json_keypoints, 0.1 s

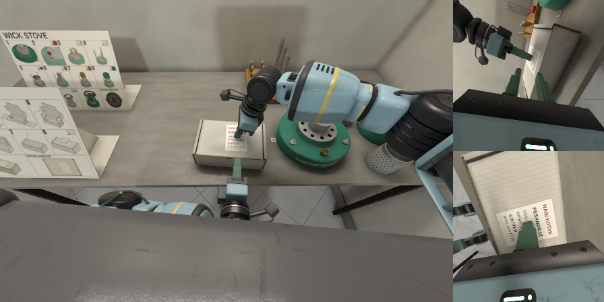R 535 -4 89, 0 26 -97, 100 0 0, 0. L 394 -7 118, 98 1 -20, -20 1 -98, 30. Base. Head 5 58. Camera 183 6 535, 53 4 -85, 8 -100 0
{"right": {"points": [535.4, -35.6, 204.9, 525.5, -4.2, 89.1, 545.5, -4.3, 89.1]}, "left": {"points": [276.8, -7.9, 142.3, 389.2, -6.8, 93.2, 399.4, -7.2, 142.3]}, "base": [0.0, 0.0, 0.000], "head": [0.084, 1.009]}

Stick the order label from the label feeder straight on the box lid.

{"right": {"points": [527.9, -35.1, 210.0, 517.5, -3.9, 94.2, 537.5, -3.9, 94.1]}, "left": {"points": [277.5, -7.8, 141.9, 389.9, -6.6, 92.9, 400.1, -7.0, 142.0]}, "base": [0.0, -0.1, 0.000]}
